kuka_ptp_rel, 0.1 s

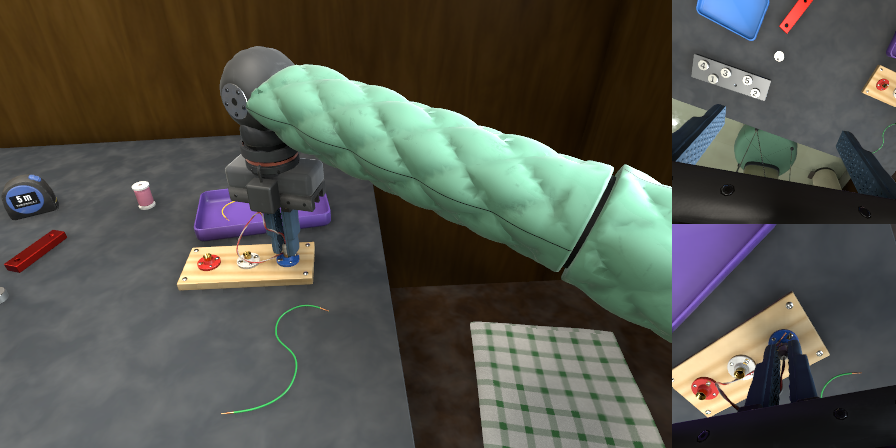R joints 76 55 -70 101 83 -100 73, 792 -346 40, 0 0 -100, -48 -88 0, 10. L joints 114 27 -93 91 111 -97 65, 779 23 308, 0 0 -100, 0 -100 0, 110. Torso joints 498. Camera 310 -350 394, 82 -11 -56, -17 -98 -5

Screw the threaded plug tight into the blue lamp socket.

R: PTP_REL {A1 -0.26, A2 0.06, A3 0.33, A4 0.16, A5 -0.26, A6 0.10, A7 4.45}
R: GRIP(7.4)
